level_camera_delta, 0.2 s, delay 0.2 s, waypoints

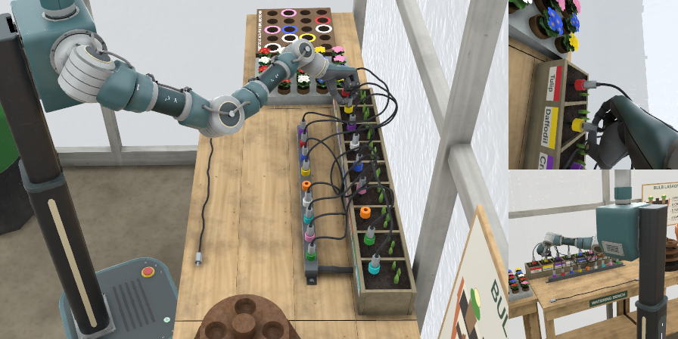R 246 1058 1453, 45 76 -47, 73 -2 68, 3, tips 17 34 106, 18 58 109, 7 46 63, -10 43 55, -22 42 51. Base. Camera 1192, -2 67 74, 100 3 0

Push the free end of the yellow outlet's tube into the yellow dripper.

R495512500501500502497t502516491i504484490m500500500r500500500l500500500 B500500500
